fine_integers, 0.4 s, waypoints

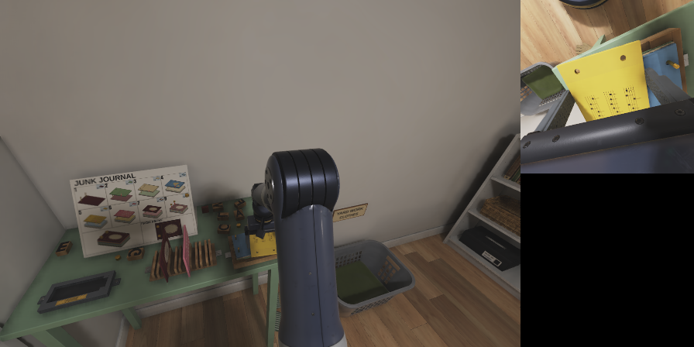R 494 -97 78, 0 -1 -100, 24 97 -1, 104. Base. Camera 24 118 696, 78 -33 -53, -39 -92 0
49361,-9662,7791,-3785,-31145,100,10400,0,0,0

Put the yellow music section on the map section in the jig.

51604,-7914,9081,-15166,-27486,-84,9197,-5,-7,0
